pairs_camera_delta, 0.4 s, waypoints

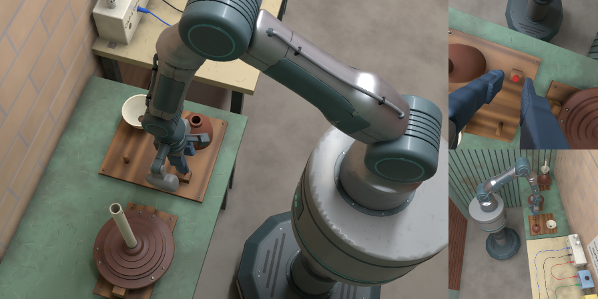R -105 43 1311, 10 47 88, -25 87 -43, 33. Camera 2063, 3 -44 -90

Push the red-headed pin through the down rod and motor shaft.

position x=+1 y=+17 z=+40 grip=-5
